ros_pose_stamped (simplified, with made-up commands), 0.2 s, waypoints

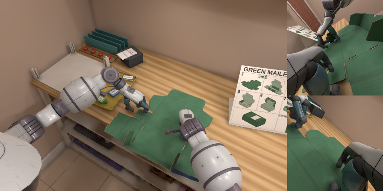R 826 -69 808, 17 8 -98, 88 44 19, 30, tips 25 21 132, 25 88 135, 8 54 93. L 790 179 816, 4 -14 -99, -22 96 -15, 24, tips 24 -28 133, 25 -89 135, 8 -54 93. Base. Camera 156 -316 1770, 56 40 -72, 55 -84 -4
right_pose: {position: {x: 0.8259, y: -0.0687, z: 0.8077}, orientation: {x: 0.523, y: 0.847, z: 0.080, w: 0.053}}
right_gripper: {position: 0.0297}
right_thumb: {thumb_x: 0.0253, thumb_y: 0.0213, thumb_z: 0.1320}
right_index: {index_x: 0.0250, index_y: 0.0882, index_z: 0.1348}
right_middle: {middle_x: 0.0084, middle_y: 0.0545, middle_z: 0.0930}
left_pose: {position: {x: 0.7900, y: 0.1786, z: 0.8161}, orientation: {x: -0.114, y: 0.991, z: -0.074, w: 0.010}}
left_gripper: {position: 0.0236}
left_thumb: {thumb_x: 0.0242, thumb_y: -0.0277, thumb_z: 0.1330}
left_index: {index_x: 0.0250, index_y: -0.0890, index_z: 0.1348}
left_middle: {middle_x: 0.0084, middle_y: -0.0543, middle_z: 0.0926}
base: {forward: 0.0000, left: 0.0000, turn_left: 0.000}

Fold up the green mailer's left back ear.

right_pose: {position: {x: 0.8240, y: -0.0678, z: 0.7963}, orientation: {x: 0.526, y: 0.844, z: 0.086, w: 0.056}}
right_gripper: {position: 0.0345}
right_thumb: {thumb_x: 0.0302, thumb_y: 0.0147, thumb_z: 0.1319}
right_index: {index_x: 0.0248, index_y: 0.0883, index_z: 0.1349}
right_middle: {middle_x: 0.0084, middle_y: 0.0544, middle_z: 0.0923}
left_pose: {position: {x: 0.7908, y: 0.1781, z: 0.7991}, orientation: {x: -0.114, y: 0.991, z: -0.072, w: 0.008}}
left_thumb: {thumb_x: 0.0241, thumb_y: -0.0283, thumb_z: 0.1329}
left_index: {index_x: 0.0250, index_y: -0.0885, index_z: 0.1349}
left_middle: {middle_x: 0.0084, middle_y: -0.0543, middle_z: 0.0931}
